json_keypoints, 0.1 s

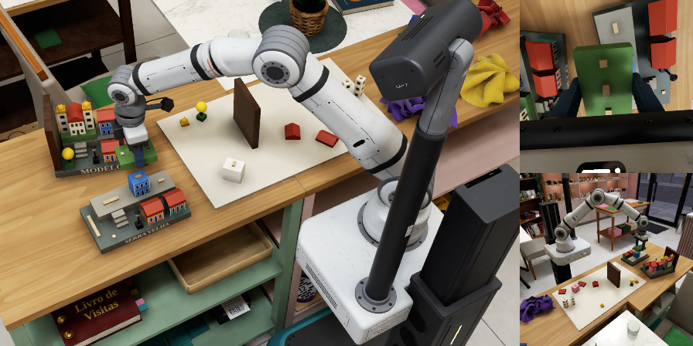R 507 449 157, 1 -1 -100, -99 13 -1, 59. Base. Camera -591 812 1437, 54 -36 -76, -50 -86 5
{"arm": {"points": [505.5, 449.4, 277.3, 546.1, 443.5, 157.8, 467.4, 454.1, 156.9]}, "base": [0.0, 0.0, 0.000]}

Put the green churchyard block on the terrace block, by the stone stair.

{"arm": {"points": [491.2, 499.2, 277.1, 527.0, 497.8, 157.4, 457.2, 501.6, 156.8]}}
